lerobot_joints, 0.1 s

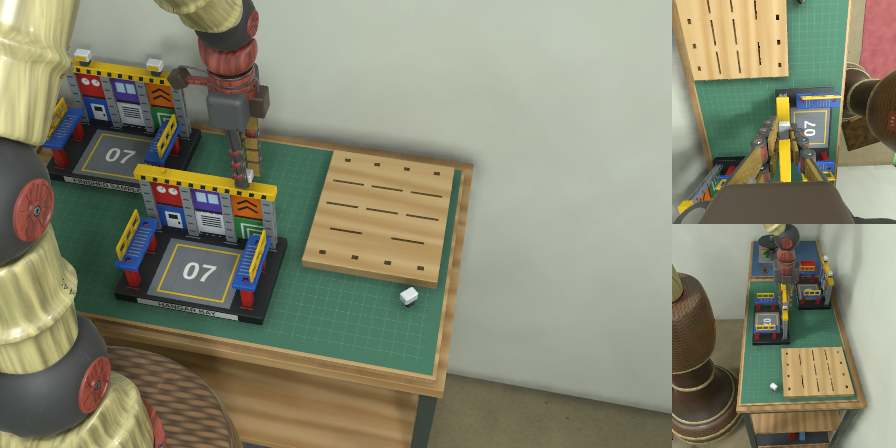R joints 7 5 36 100 0 39 85, 537 -63 211, 0 0 -100, -100 4 0, 17. Torso joints 292. Base. Camera -283 -338 1094, 64 10 -76, 16 -99 1
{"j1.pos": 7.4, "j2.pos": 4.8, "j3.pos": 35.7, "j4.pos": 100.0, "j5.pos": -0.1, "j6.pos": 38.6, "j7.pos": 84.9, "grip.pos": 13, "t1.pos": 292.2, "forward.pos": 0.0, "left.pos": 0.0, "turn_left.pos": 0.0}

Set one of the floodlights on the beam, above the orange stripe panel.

{"j1.pos": 7.4, "j2.pos": 5.2, "j3.pos": 36.1, "j4.pos": 100.0, "j5.pos": -0.1, "j6.pos": 37.8, "j7.pos": 84.9, "grip.pos": 6, "t1.pos": 292.2, "forward.pos": 0.1, "left.pos": 0.0, "turn_left.pos": 0.0}
